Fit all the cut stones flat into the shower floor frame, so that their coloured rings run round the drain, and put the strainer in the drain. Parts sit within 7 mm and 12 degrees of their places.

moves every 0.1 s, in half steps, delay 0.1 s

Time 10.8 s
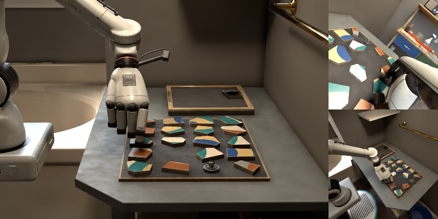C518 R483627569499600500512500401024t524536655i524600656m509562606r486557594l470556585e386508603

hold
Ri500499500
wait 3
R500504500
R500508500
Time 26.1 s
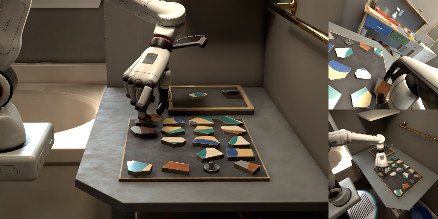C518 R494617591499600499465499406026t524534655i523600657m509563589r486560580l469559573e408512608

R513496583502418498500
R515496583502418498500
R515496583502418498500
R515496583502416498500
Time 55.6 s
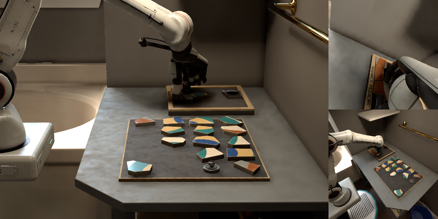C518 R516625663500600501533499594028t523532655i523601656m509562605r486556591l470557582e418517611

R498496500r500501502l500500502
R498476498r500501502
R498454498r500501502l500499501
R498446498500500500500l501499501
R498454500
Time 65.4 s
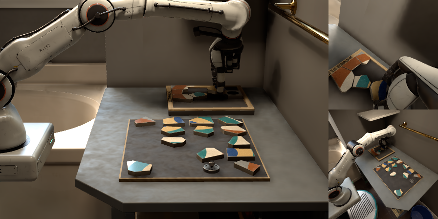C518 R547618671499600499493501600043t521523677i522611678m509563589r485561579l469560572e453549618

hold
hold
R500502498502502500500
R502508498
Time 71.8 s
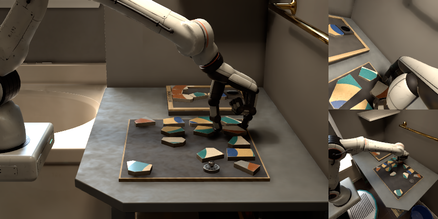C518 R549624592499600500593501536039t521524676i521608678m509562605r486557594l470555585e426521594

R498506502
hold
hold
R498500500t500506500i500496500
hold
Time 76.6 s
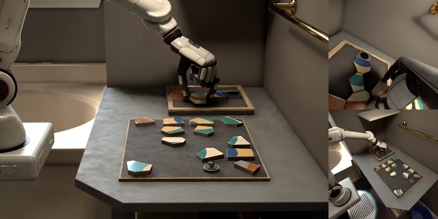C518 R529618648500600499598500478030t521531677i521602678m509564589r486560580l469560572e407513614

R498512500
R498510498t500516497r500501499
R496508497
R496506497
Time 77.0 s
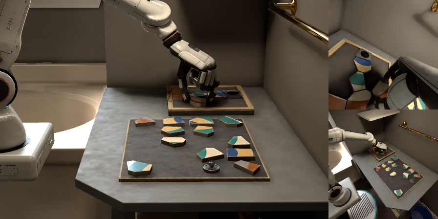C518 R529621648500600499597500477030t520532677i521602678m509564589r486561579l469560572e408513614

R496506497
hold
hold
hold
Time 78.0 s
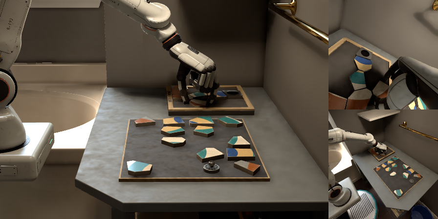C518 R528622647500600499597500477036t520528677i521606678m509564589r486561579l469560572e408513614

hold
Rt500498500m500498506r500500504l501498505
Rt501499500m500499508r500498505l500498504
Rm500500508r500497510l501497508
Rm500500509l500499505
Rm500499507r500500505l500500504
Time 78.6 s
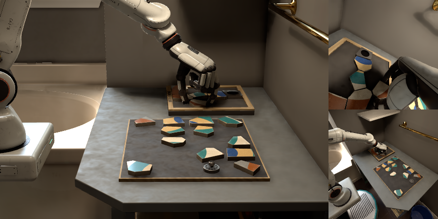C518 R528622647500600499597500477037t521527677i521606678m509563598r486558587l469556579e408513614

Rm500500503r500500503l500500502
R498488500m500500503r500500503l501500502
R498472498l501500502
R498460498r500499502l501500502
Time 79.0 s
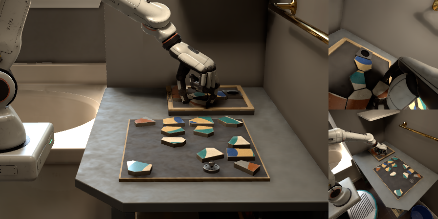C518 R528621647500600499597500477036t521527677i521606678m509562604r486558592l469556582e407513614

R498462498
R498472498r500500501l500499501
R498486500l500499501
hold
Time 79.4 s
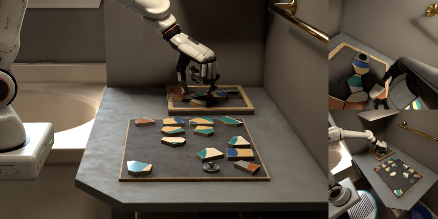C518 R528614647500600499597500478036t521527677i521607678m509562605r486557594l469556584e405512613

hold
hold
R498498498t500499500i500502501
Rt500490501i500512502
Rt500476502i500522502
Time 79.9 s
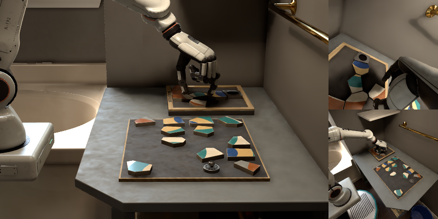C518 R528614647500600499597500477041t521524677i521611679m509562605r486557594l469555584e405512613

Rt500467500i500533498
Rt501474498i501529496
Rt501481496
Rt500490498
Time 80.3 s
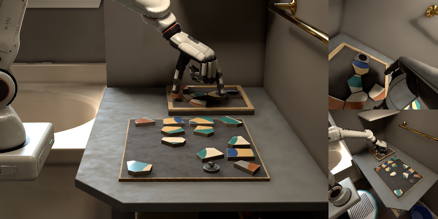C518 R528614647500600499597500477094t522490676i521647676m509562605r486557594l469555584e405512613

hold
hold
hold
R495498493498504500500t500509502i500491502
R492498487498510500500t500514502i500486502
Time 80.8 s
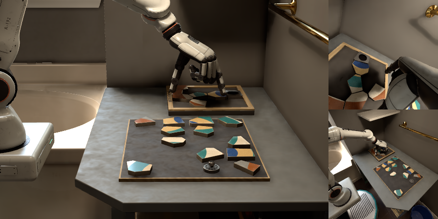C518 R528614647500600499597500476097t521486675i522646677m509562605r486557594l469555584e405512613

R487498478500516500500t500516501i500484501
R483498469500522500500t500512500i500488500
R479498464500526500500t500510500i500489500
R478498462500530500500t500512500i500488500
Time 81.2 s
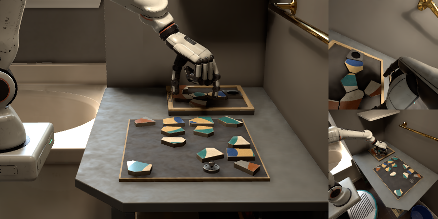C518 R525614641500600499592500462069t522504677i522627678m509562605r486557594l469555584e403511613

R477498458500530500500t500512500i500489500
R477498458498530500500t500511500i500489497
R477498458498530502500t500509498i500488488
R478498460500530502500t500509492i501488481
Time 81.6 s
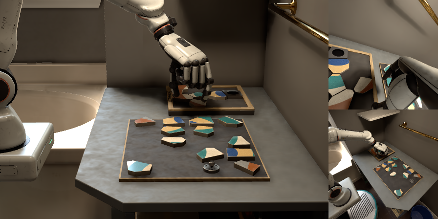C518 R520614632500600499581499442046t522519676i522610674m509562605r486557594l469555584e401511612

R478498460500530502500t500510485i500494488
R478500460498530502500t500507486i501497491
R478500460498530502500
R477500458498532502500t501504492i499501502
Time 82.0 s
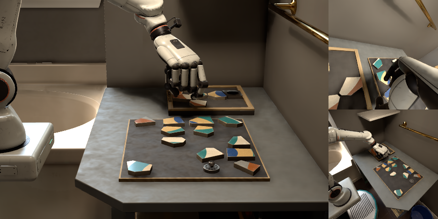C518 R516614624500600499566499425031t522529661i523602657m509562605r486557594l469555584e400511611

R477498458500532502500t501506493i499499503m500500498r500500498l501500499
R478498458500530502500t501501497i501499498m500499500r499500500l501500500
R478498460498530502500t500499504i501498498r500500499
R478502460498530502500t500502503i501495498m500500497r500500497l500501498
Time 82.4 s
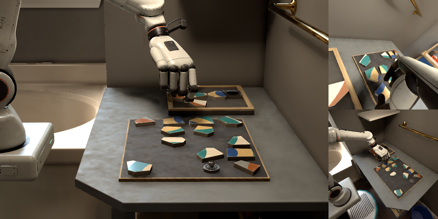C518 R511614615500600499547500412028t523532657i523601658m509561605r486557593l470555584e400511610

R479510464500526502500t500500498i500500499m500501500r500500501l500500501
R484522471500522502500t500501498i500499499r500500501l501500500
R489536480500516500500t500498498i499503499r500500502l500499502
R492540487498508500500m500500501
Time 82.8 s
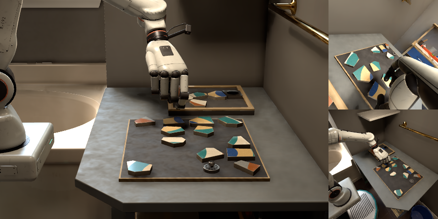C518 R508618609500600500531500405027t523533656i523600657m509562605r486557593l470555584e403511610

R495526491498504500500
hold
hold
hold
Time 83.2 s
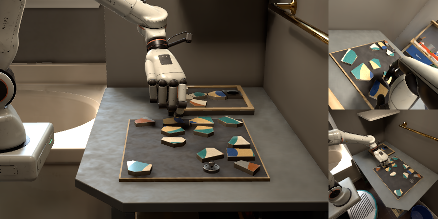C518 R507622608500600499530499405028t523532655i523601657m509562605r486557594l469555585e404512611

R498508500502500502500
R496518501
R498524500
R498522500
R498516498
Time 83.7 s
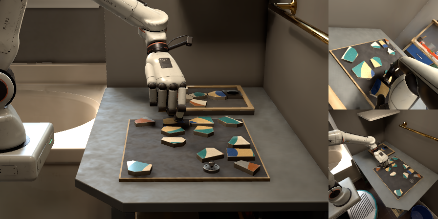C518 R507626609499600500530500404028t523532655i523601657m509562605r486557594l469555585e406512611

R498508500
hold
hold
R498498498
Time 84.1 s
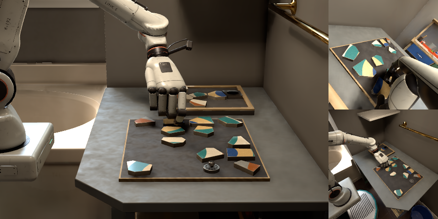C518 R507628609499600500530500404028t523532655i523601657m509562605r486557594l469555585e407512612

hold
Rt501506499i500497499
Rt502508499i501495500
hold
Rt500500499i500499500
Rt500505498i501495498m500500498r500500498l501501498
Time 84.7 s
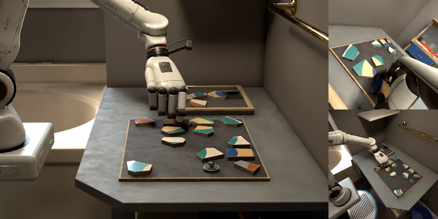C518 R507628609499600499530500405024t524536655i524599657m509562605r486557594l469555585e407512612

Rt500503498i501496498m500500496r500501496l501501497
Rt500504499m500500496l501501497
Rt500505499i500495499m500500496r500501497l500501497
Rt500506498m500500497r500501497l500501497
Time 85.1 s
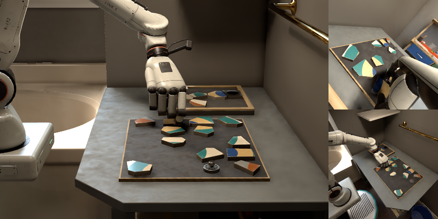C518 R507628608499600499530500404024t524535655i524599656m509562601r486558590l470556582e407512612

Ri501494498m500500497r500501497
Rt501507498m500500497r500500497l500500498
hold
Rt501509497i501492497m500500498r499501498l501500498
hold
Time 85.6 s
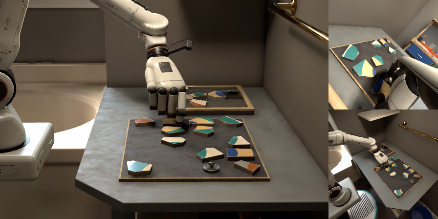C518 R507628608499600499530500405024t524535655i524599656m509562596r486559585l470557577e407512612

Rt501510497i502491497m500500498r500501498l501501498
hold
Rt501511497i502490497m500501498r500501498l500501498
hold
Rt501512496i502489496m500501498r499501498
hold
Rt501513495i502487495m500500497r500501498l500500499
hold
Rt501515495i502486495m500500498r500501498l500501498
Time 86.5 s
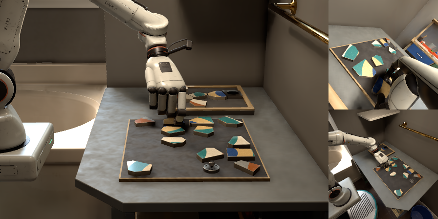C518 R507628608499600499530500404024t524536655i524599656m509564591r486560582l469559574e407512612

R500500500
hold
hold
R498486500
R500472500500498500500
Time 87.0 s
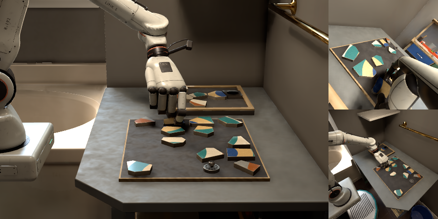C518 R507627609499600499530500405024t524536655i523599657m509564590r486561580l469560573e407512612

R513456510500490500500
R528452525500476500500
R553460547500458500500m500500499r500500499l501500499
R573478565500444500500
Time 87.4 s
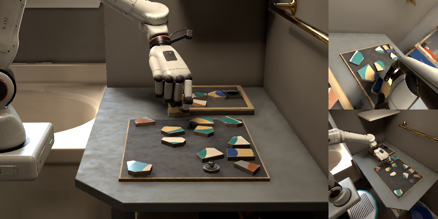C518 R514618614498600499546500411024t523536655i523599657m509564590r486561580l469560573e405512611

R590490580500430498500
R599496589502422498500
R601498591502420498500
R601496589503422496500
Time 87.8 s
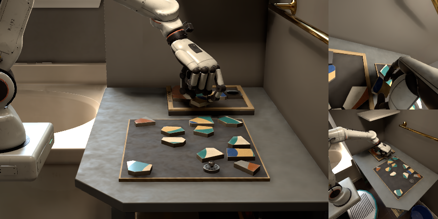C518 R534618633496600497586502449024t523536655i523599657m509564589r486561579l469559572e414515615

R592496580505428495500
R580496570505438495500
R571496560505444495500
R562500553505452495500
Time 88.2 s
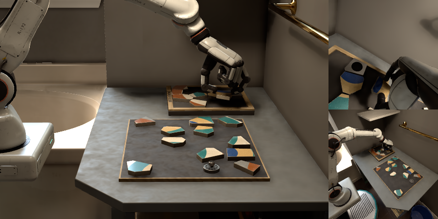C518 R552618649497600497600503496024t523536655i523599657m509564589r486561579l469559572e426522617

R550508541505462495500
R532514528505474497500
R518514515505486497500
hold
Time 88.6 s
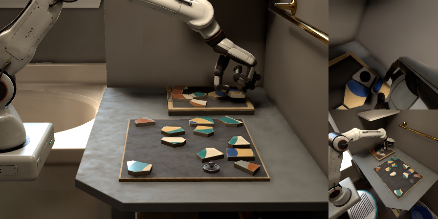C518 R561621656498600497599502517024t523536655i523599657m509564589r486561579l469559572e434528619

hold
hold
R498498498502500498500
hold
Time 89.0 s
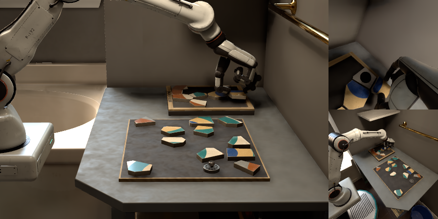C518 R561621656499600499599501517024t523536655i523599657m509564589r486561579l469559572e433527618

hold
R498502498498500500500
R498506498
R498510500
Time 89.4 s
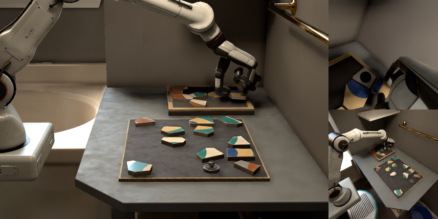C518 R561622656500600498599501517024t523536655i523599657m509564589r486561579l469559572e433528619

R498510500
R498510500
R500508500
R500508500
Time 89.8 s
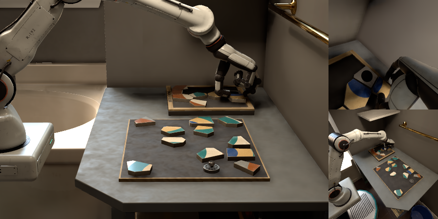C518 R561625656500600498599501517024t523536655i523599657m509564589r486561579l469559572e434528619

R498506500
R498502498
R498498498500500500500
hold
hold
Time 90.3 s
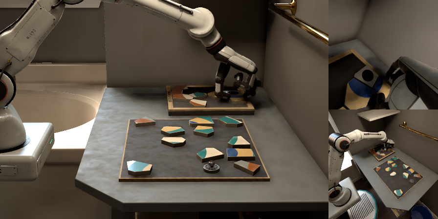C518 R561626656499600498599501517024t523536655i523599657m509564589r486561579l469559572e435529619

hold
hold
R498496498
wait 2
Rt500507498i501493498
Rt501500500i500499500
Rt500499500i500501500
Rt500498500
hold
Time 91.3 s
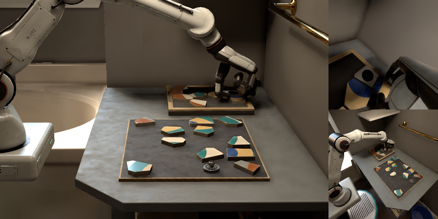C518 R561626656499600498599501517025t524535655i523599657m509564589r486561579l469559572e435529619

Rm500499506r500497504l500499502
Rm500499508r500497509l501497508
R498494498t499496502i499503502m500500508r500500507l501498505
R498486498m500500509r500499504l501498508
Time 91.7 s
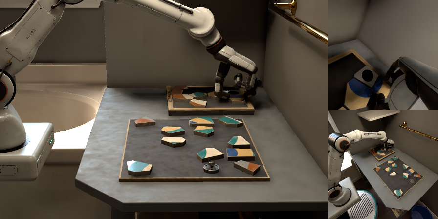C518 R561625656499600498599501517027t523533656i523601657m509563597r486558587l469557578e435528619

R496472487m500499508r500500503l501499506
R495456471500498500500
R491458442500494500500r500500503
R488474411500490500500r500500503l500500501
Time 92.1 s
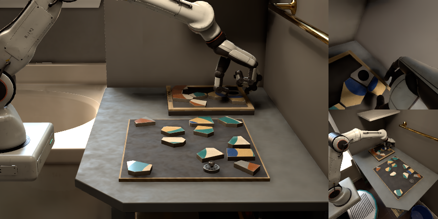C518 R560618650500600498598501519030t523530657i523603659m509562605r486558590l470556584e432525616

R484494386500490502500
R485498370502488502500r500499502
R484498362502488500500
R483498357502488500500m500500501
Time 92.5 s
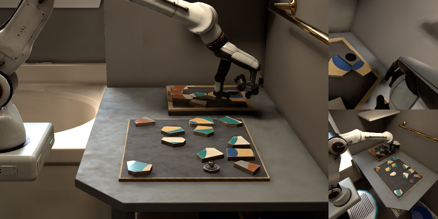C518 R557617624500600498596501528031t523530657i523603659m509562605r486557593l470556584e428522605

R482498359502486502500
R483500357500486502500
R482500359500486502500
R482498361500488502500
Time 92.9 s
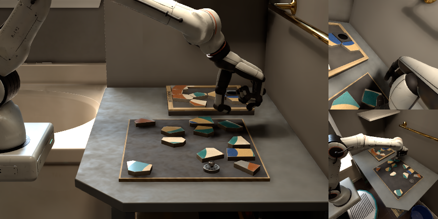C518 R554617594500600499593501538031t523530657i523603659m509562606r486557593l470556584e427522594

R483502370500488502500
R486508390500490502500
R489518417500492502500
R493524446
